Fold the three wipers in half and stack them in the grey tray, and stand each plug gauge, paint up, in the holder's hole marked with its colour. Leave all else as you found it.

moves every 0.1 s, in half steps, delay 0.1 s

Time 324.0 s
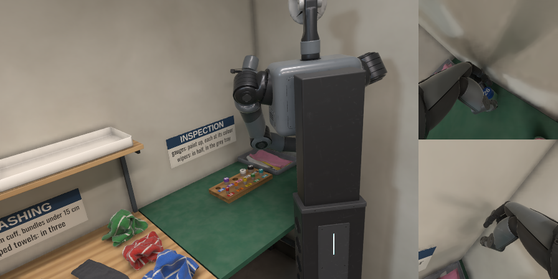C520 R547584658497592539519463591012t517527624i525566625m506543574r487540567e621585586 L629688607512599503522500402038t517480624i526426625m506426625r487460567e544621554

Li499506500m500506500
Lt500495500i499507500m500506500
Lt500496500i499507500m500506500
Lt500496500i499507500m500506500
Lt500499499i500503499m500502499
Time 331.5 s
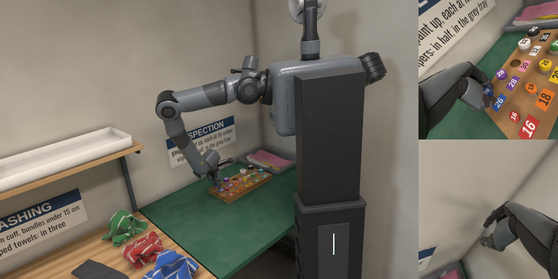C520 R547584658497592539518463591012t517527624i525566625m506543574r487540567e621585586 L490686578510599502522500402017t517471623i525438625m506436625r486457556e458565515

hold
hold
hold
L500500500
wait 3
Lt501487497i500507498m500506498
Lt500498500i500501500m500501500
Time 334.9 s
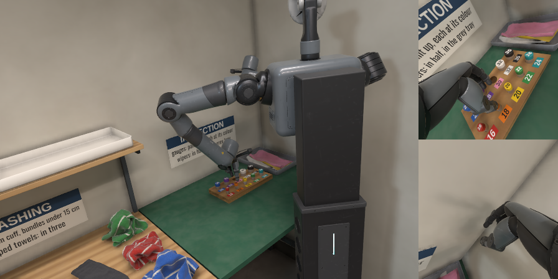C520 R546584658497592539518463591012t517527624i525566625m506543574r487540567e621585586 L515677579510599502521500402043t517483624i526423625m506423625r487460566e458570519

L593500500500504500500
L595498503500504500500
L595498503500506500500
L594500502500506500500e538574527
L596500500500506500500e546574531
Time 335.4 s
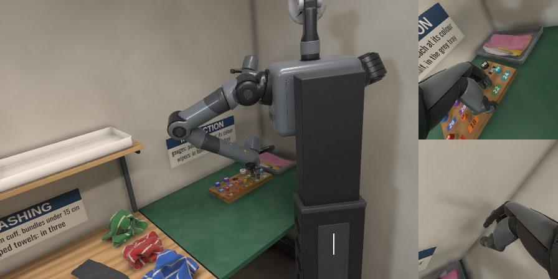C520 R546584658497592539518463591012t517527624i525566625m506543574r487540567e621585586 L541677579510599502516500401044t517483624i526423625m506423625r487460566e465590524

L597498502500506500500e552572529
L594498502500506500500e556568528
L594500502500506500500e562564529
L596500500502506499500e567560529
L594498502500506500500e572554529
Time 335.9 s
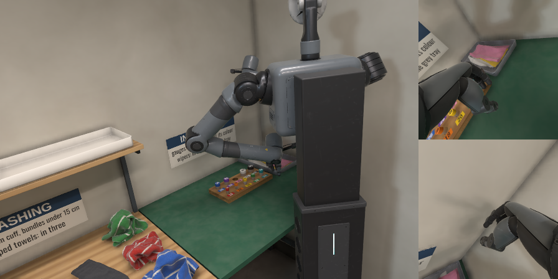C520 R547584658497592539519463591012t517527624i525566625m506543574r487540567e621585586 L567677580510600501511500401044t517483624i526423625m506423625r487460566e479609532

L594498502500504500500e573548527
L596500500500504500500e578542527
L594500502500506500500e579536525
L594498502499506498500e580532523
L594498502500504497500e583526520
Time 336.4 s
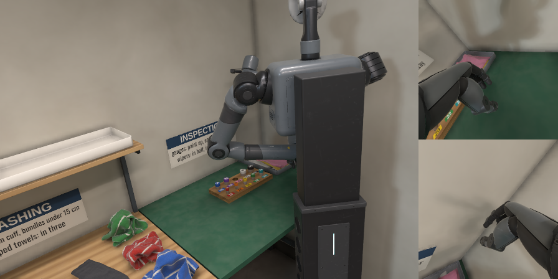C520 R547584658497592539519463591012t517527624i525566625m506543574r487540567e621585586 L592677580510600501506500400044t517483624i526423625m506423625r487460566e500621540

L594498502502504499500e586520518
L594500502500504500500e588514517
L596500500500504500500e586506525
L594498502500504500500e586498528
L592498503e586494518
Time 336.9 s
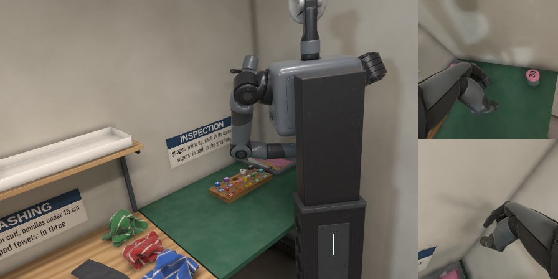C520 R547584658497592539519463591012t517527624i525566625m506543574r487540567e621585586 L618677581510600500503500400044t517483624i526423625m506423625r487460566e524626545

L591500501e586492508
L578504501502502499500e574482519
L564508499e559474531
L543512500e542476529
L524514499e526484518
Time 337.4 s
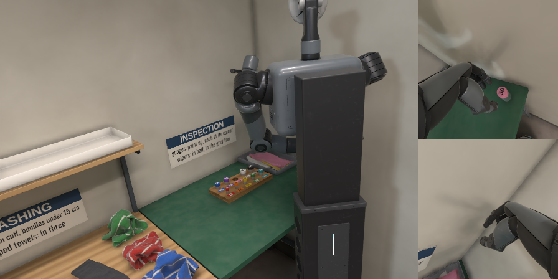C520 R547584658497592539519462591012t517527624i525566625m506543574r487540567e621585586 L640678581510600501501500400044t517483624i526423625m506423625r487460566e545622551

L510510500e511490512
L503504500e502492513
L500502500e501492514
Le500492513
hold
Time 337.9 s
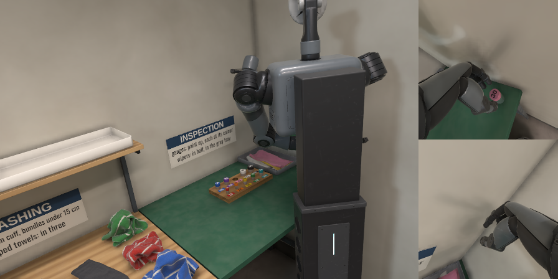C520 R547584658497592539519463591012t517527624i525566625m506543574r487540567e621585586 L644680581510599501501500400044t517483624i526423625m506423625r487460566e549619555

hold
hold
L502504499
L504508502
L507516502
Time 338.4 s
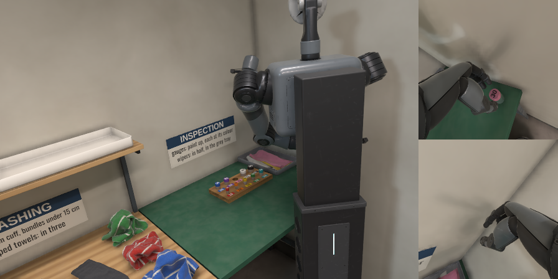C520 R547584658497592539518463591012t517527624i525566625m506543574r487540567e621585586 L644681581510599500501500400044t517483624i526423625m506423625r487460566e549619556

L510522503499500498500
L507526502e511494502
L501526502e509492508
L500520500e507492510
L500512500e506494508
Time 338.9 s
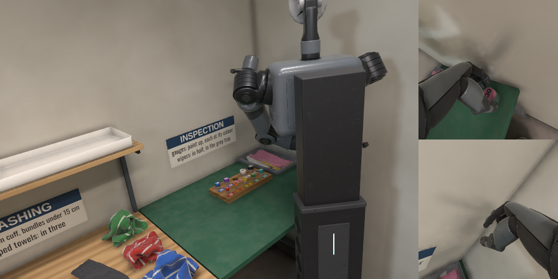C520 R547584658497592539519463591012t517527624i525566625m506543574r487540567e621585586 L645687582511599500501500400044t517483624i526423625m506423625r487460566e552618556

L500504500e502496506
hold
hold
hold
Lt500493500i499506500m500506500
hold
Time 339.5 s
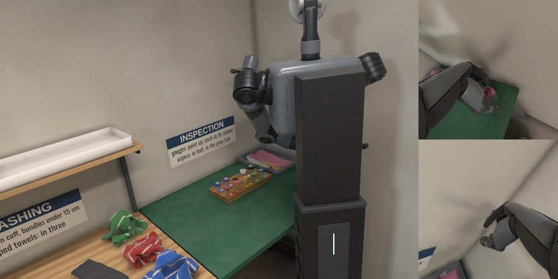C520 R547584658497592539519463591012t517527624i525566625m506543574r487540567e621585586 L645688582511599500501500400044t517483624i526423625m506423625r487460566e552617557

Li499506500m500506500
Lt500495500i499506500m500506500
Lt500495500i499506500m500506500
Lt500495500i499506500m500506500
Lt500500499i499507500m500501500
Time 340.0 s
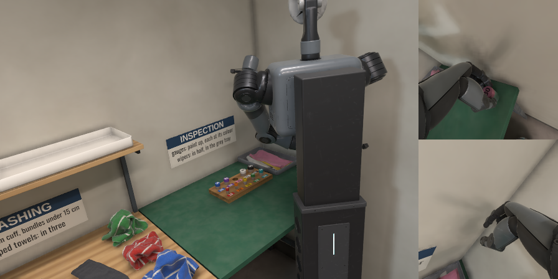C520 R547584658497592539519463591012t517527624i525566625m506543574r487540567e621585586 L645688582511599500501500400025t517475624i525433625m506433625r487460566e552617557

Lt500495499i500504499m500504499
Lt501486496i499507497m500507496r500500498
Lt502481495i500507497m500508496r500500497
L500500500m500507497
Li499508498m500508497r500500497
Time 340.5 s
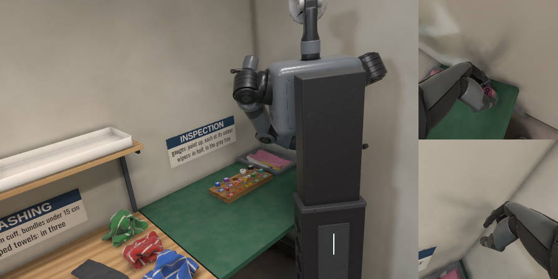C520 R547584658497592539519463591012t517527624i525566625m506543574r487540567e621585586 L645688582511599500501500400022t517474623i525435624m506434624r487460564e552617557

Lr500500497
hold
Lr500500497
L500494500
L500484500
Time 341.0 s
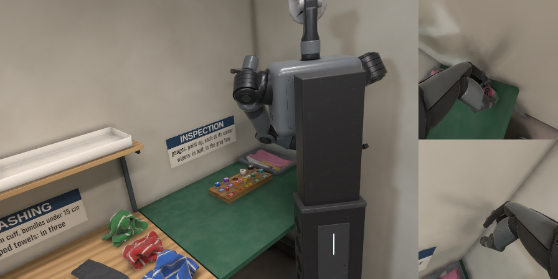C520 R547584658497592539519463591012t517527624i525566625m506543574r487540567e621585586 L645688582511599500501500400022t517473623i525435625m506434624r487460560e552617557

L500470500r500499498
L497454500
L488438501t502482495m500509497e481492522
L472428503t502479494i499510497m500510497r500499499e468484537
L451440505t502477493i499511496m500511496e449488536
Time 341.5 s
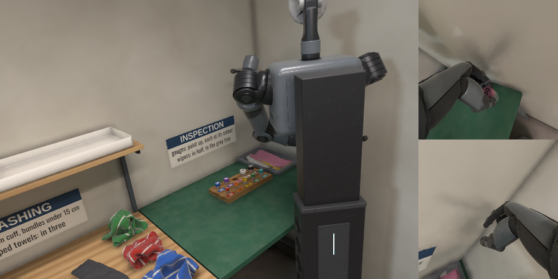C520 R547584658497592539519463591012t517527624i525566625m506543574r487540567e621585586 L644676582511599500501500400022t517473623i525435625m506434624r487459558e549616560

L426468508498498501500t502476492i499512496r500499499e431496525
L413490511m500512495r500499499e420500513
L410496510501496502500e416498508
L410498508501496502500e416496505
L410500508498496501500e417492500
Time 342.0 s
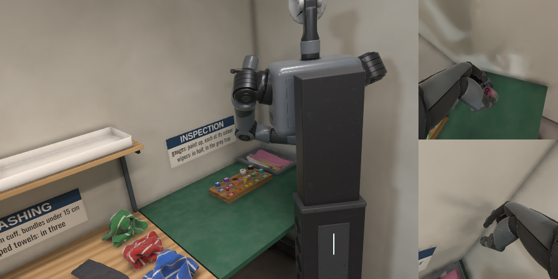C520 R547584658497592539518463591012t517527624i525566625m506543574r487540567e621585586 L623670585511599500503500400021t516473623i525436624m506434625r486457556e531614566

L412500509498494501500e418488497
L412498509500494500500e420484493
L410498510500494500500e419480489
L410498510501494502500e420476487
L412498509501494502500e424472485
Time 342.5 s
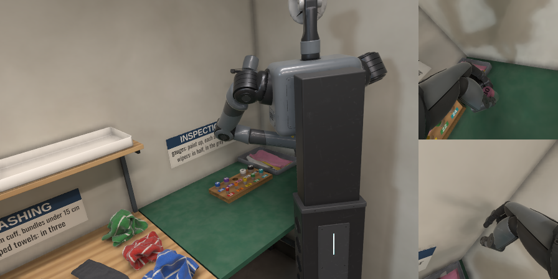C520 R547584658497592539518463591012t517527624i525566625m506543574r487540567e621585586 L599670587511599501508500400021t516473623i525436624m506434625r486457556e508611565

L412498509498494501500e424468479
L413498511498494501500t504477493e426464475
L412498509500492500500e428460474
L410498508500492500500e433456471
L412498509501494502500e436452468
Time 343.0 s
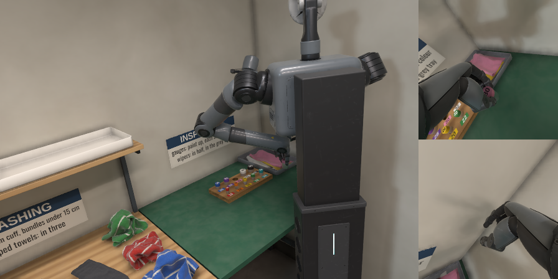C520 R547584658497592539518463591012t517527624i525566625m506543574r487540567e621585586 L575670590511599501514500401021t517473623i525436624m506434625r486457556e487601559

L410498510501494502500e439448466
L412498509500494500500e442444463
L412498509500494500500e448444461
L410498510500494500500e454442459
L410498510498494501500e460440460
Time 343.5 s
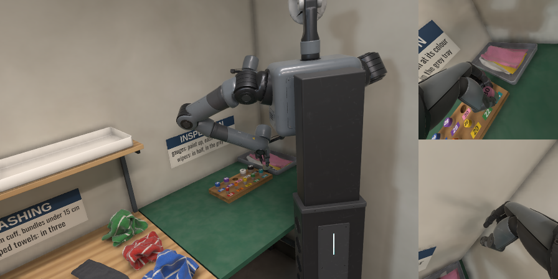C520 R547584658497592539518463591012t517527624i525566625m506543574r487540567e621585586 L550670592510599502519500402021t517473623i525436624m506434625r486457556e471587549

L410498510498494501500e465440461
L412498509501494502500e469440463
L412498509501494502500
L414500509500496500500
L416508508
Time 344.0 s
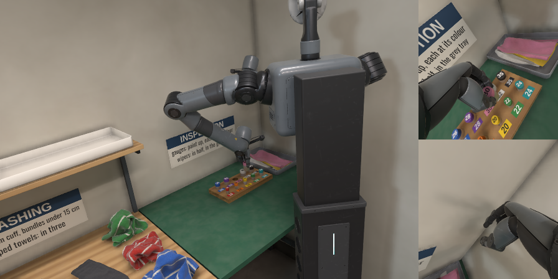C520 R547584658497592539518463591012t517527624i525566625m506543574r487540567e621585586 L526669595509600502524500403021t517473623i525436624m506434625r486457556e462571539

L435520507500498500500
L458538504
L480542503
L490532503
L496518501
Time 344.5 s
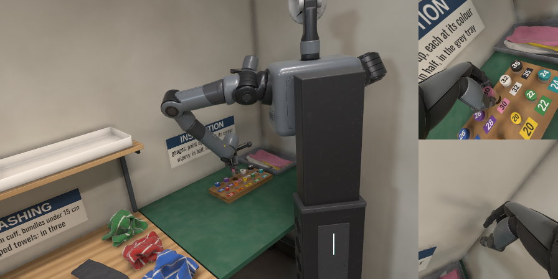C520 R546584658497592539518463591012t517527624i525566625m506543574r487540567e621585586 L513677596510600502525500403021t517473623i525436624m506434625r486457556e460568534

L499508498
hold
hold
L502498499
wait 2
L500498500
hold
L501502502500500503500
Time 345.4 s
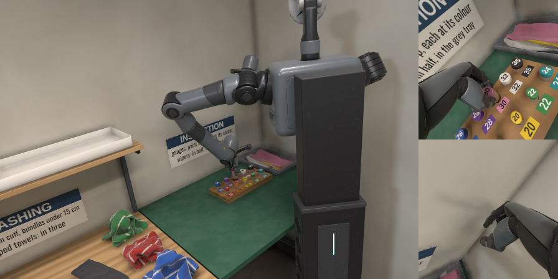C520 R547584658497592539519463591012t517527624i525566625m506543574r487540567e621585586 L513679596510600502525500403021t517473623i525436624m506434625r486457556e460570534

L501504504
L502506503500500503500e504504512
L501506502
L500506500
L500504500t502477493
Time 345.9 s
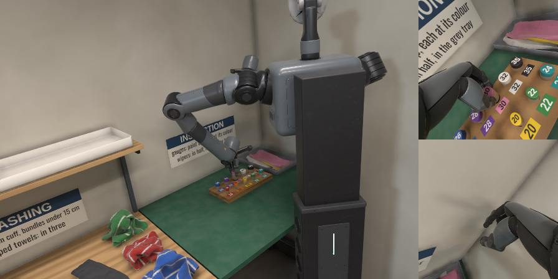C520 R547584658497592539518463591012t517527624i525566625m506543574r487540567e621585586 L513681597508600502525500403021t517473623i525436624m506434625r486457556e461572536

L502502499
L500502500
L500504500
L500506500
L500506500
